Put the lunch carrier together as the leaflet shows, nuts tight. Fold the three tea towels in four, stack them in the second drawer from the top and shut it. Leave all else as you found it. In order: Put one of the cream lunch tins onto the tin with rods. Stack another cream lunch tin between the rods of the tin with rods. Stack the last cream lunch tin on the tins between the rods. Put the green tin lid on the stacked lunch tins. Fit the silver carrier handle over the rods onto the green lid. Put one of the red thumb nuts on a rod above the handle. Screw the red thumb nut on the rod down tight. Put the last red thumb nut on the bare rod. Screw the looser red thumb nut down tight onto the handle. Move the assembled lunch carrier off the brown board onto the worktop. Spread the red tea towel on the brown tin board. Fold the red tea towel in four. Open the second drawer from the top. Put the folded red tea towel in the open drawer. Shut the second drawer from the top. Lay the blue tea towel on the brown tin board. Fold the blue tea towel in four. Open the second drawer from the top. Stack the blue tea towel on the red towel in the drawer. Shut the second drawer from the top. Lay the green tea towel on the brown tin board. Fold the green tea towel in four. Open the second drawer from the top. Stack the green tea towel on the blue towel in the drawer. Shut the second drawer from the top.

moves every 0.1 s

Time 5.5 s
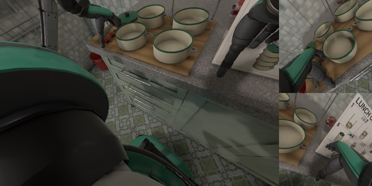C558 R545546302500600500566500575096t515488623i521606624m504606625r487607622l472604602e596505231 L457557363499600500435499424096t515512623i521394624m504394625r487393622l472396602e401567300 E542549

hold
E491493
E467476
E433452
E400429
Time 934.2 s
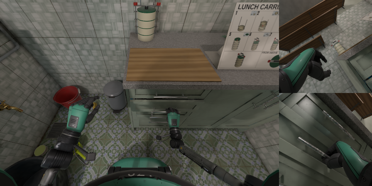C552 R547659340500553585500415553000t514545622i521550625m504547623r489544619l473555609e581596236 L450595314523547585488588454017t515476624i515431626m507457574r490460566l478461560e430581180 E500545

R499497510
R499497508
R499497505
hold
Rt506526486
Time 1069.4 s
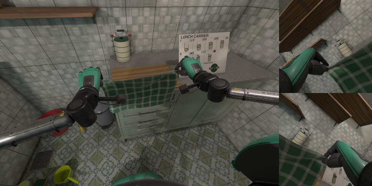C545 R545567365483567573485425565000t513541625i517551625m506545563r490543556l478542551e622529264 L452569346484567573514574435000t511460625i517449625m506455563r490457556l478458551e386560257 E488542

R499521514498501500500 L499519516498499500500
R497518519497500500500 L497517520497500499500
R495515522 L496514522497500499500
R495512523498500499500 L495511524
R495512523 L495511524499500500500
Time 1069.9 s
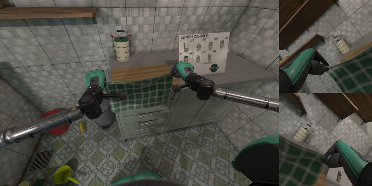C545 R544577375484570570485428568000t513541625i517551625m506545563r490543556l478542551e618544270 L450578356484570570515572432000t511460625i517449625m506455563r490457556l478458551e389563260 E488542

R495510524498500500500 L495511524498500500500e505499508
R494510524498500500500 L495510524498500499500e505498509
R494510524498500499500 L495510524498500499500e506499509
R494510524498500499500 L495509524498500500500e507500508
R494508524498500500500 L495508524498500500500e508499509
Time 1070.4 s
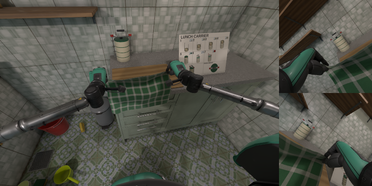C545 R541583388485573567484431571000t513541625i517551626m506545563r490543556l478542551e612555278 L448583369485572567516569429000t511460625i517449625m506455563r490457556l478458551e393562265 E488542

R495508524498500500500 L495508524498500499500
R495508524498500499500 L495509525498501499500
R494508525498500499500 L494508525498500500500
R493507525498500500500 L495507525498500500500
R494507525498500500500 L495507525498500499500
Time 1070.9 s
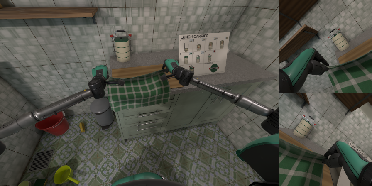C545 R538588401485575564483434574000t513541625i517551626m506545563r490543556l478542551e603561287 L445588383486575564516566426000t511460625i517449625m506455563r490457556l478458551e398563270 E488542

R495507525498500499500 L495507525498500499500e511496512
R495507525498501499500 L495507525498500500500e513496513
R494507525 L495507525e514497512
R494507524498500500500 L495508524499500500500
R495506522 L495507522498500499500
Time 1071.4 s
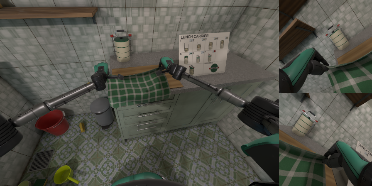C545 R535592414486577562483437576000t513541625i517551626m506545563r490543556l478542551e592563296 L442592395486577562517563424000t511460625i517449625m506455563r490457556l478458551e406561277 E488542

R496505519499500499500 L496505519
R497504512 L497503513499500500500
R498501507 L498502507
R499500503
L500500500
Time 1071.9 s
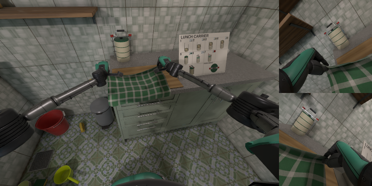C545 R533594421487579560482438577000t513541625i517551626m506545563r490543556l478542551e586562301 L440595403487579560517561423000t511460625i517449625m506455563r490457556l478458551e410560280 E488542

hold
hold
R501500500
hold
hold
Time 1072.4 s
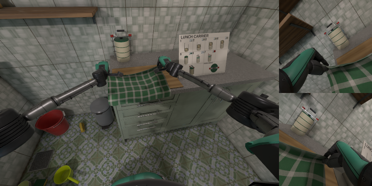C545 R533594421487579560483438577000t513541625i517551626m506545563r490543556l478542551e586562301 L440595403487579560517561423000t511460625i517449625m506455563r490457556l478458551e410561280 E488542

hold
hold
hold
hold
hold
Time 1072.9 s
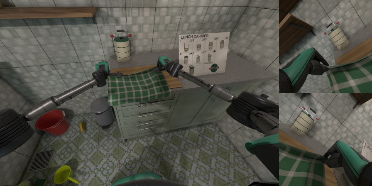C545 R533594421487579560483438577000t513541625i517551626m506545563r490543556l478542551e586562301 L440595403487579560517561423000t511460625i517449625m506455563r490457556l478458551e410561280 E488542

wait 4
R499500501 L499499501
R498500502 L498499503
R496499505 L496499505
R494499508 L494500508
R492499510 L492500510
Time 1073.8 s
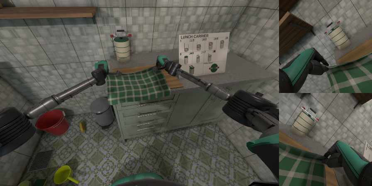C545 R531594424487579560483438577000t513541625i517551626m506545563r490543556l478542551e583562302 L438595405487579560517561423000t511460625i517449625m506455563r490457556l478458551e412560281 E488542

R491500511 L490499512
R491500512 L490499512
R491500512 L490500512
R492499511 L492500511
R494499509 L492499509
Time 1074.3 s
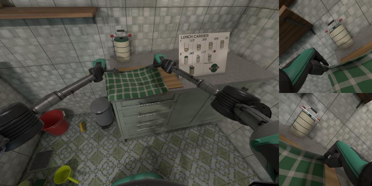C545 R527595430487579560483438577000t513541625i517551626m506545563r490543556l478542551e575561307 L433595412487579560517561423000t511460625i517449625m506455563r490457556l478458551e416558284 E488542

R496499506 L495499506
R497499503 L497499503
hold
L500499500
hold
hold
R500500500
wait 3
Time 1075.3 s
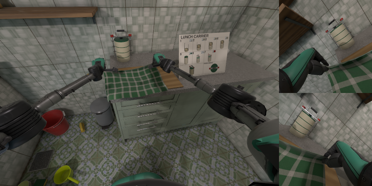C545 R526595432487579560483438577000t513541625i517551626m506545563r490543556l478542551e572561308 L432595413487579560517561423000t511460625i517449625m506455563r490457556l478458551e418558285 E488542

R500498498 L501498497
R501496496e508497499 L502497495501500500500
R503494492501500501500e513499496 L502494491e488499495
R504491488 L502492487502500501500e483498493
R505489484502500501500 L504488483502500501500
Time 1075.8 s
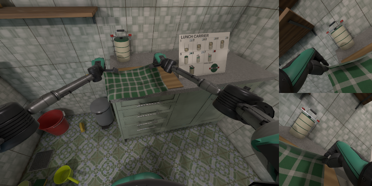C545 R527592429486578561483437576000t513541625i517551626m506545563r490543556l478542551e577560306 L433592409486578562517563424000t511460625i517449625m506455563r490457556l478458551e413558282 E488542

R505488482503500500500 L505489480502500500500
R505488481503500500500 L505488479502500500500
R505489480502500501500 L505490479502500501500
R506492479503500501500 L505492478503500501500
R506495478503500501500 L505494477503500500500
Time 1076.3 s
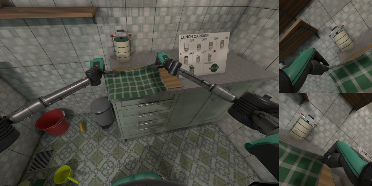C545 R530586418486574565484433573000t513541625i517551626m506545563r490543556l478542551e588563299 L436587399485575565516567427000t511460625i517449625m506455563r490457556l478458551e403559276 E488542

R506498477504500501500 L505496477504500500500
R505498477504499501500 L505498477504500501500e488503488
R505500478504500501500 L505500477504500501500
R506501478504500501500 L505501477504500501500
R505504477504500501500 L505503476504500501500
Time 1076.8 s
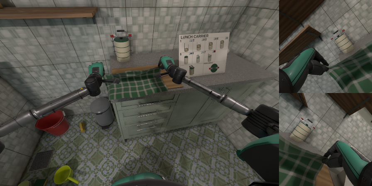C545 R533586406484569571485428567000t513541625i517551625m506545563r490543556l478542551e597567289 L439586386485569570515572432000t511460625i517449625m506455563r490457556l478458551e397562269 E488542

R505504478504500501500e513505482 L505503476504500501500
R505506478504500501500e512504483 L504505477504500500500
R505507478504500501500 L504507478504500500500
R505510479504500501500 L504510479504500501500e495506489
R505511480505500501500 L505511479504500501500e497506490
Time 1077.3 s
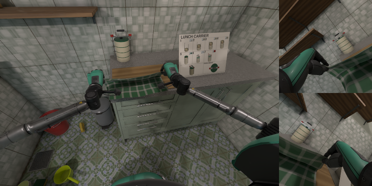C545 R535589395483563576486423562000t513541625i517551625m506545563r490543556l478542551e603570279 L441589374484563576514577438000t511460625i517449625m506455563r490457556l478458551e393566262 E488542

R504513481505500501500 L504513480505499501500e498507490
R503515482504500501500 L504515481505500501500
R504516483504500501500 L504516483504500501500
R504516484505500501500 L503516484504500501500
R503515486504500501500 L503515485504500501500
